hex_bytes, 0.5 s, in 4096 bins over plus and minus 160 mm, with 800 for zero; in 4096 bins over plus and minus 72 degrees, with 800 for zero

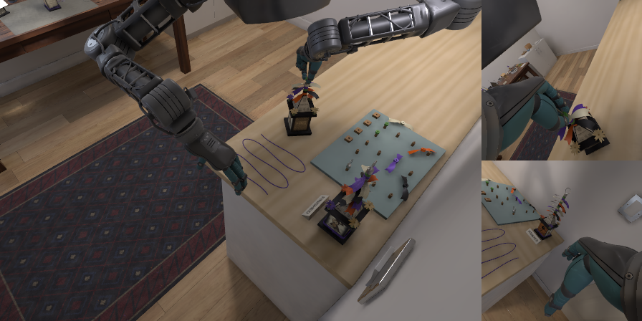R -42 597 428, 0 100 -1, 90 0 -43, 96, tips 15 -12 123, 21 106 124, 4 106 125, -13 107 122. L 219 587 799, 3 100 2, 9 1 -100, 6, tips 14 -34 124, 24 -55 126, 6 -56 126, -10 -40 64. Base. Camera 1612, 1 79 62, 100 -1 0

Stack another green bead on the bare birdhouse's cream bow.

8008008008008008000008008008008008008008008008008008008007FD7FF874800800800F6F8008008008077F0809800800800800800800800800800
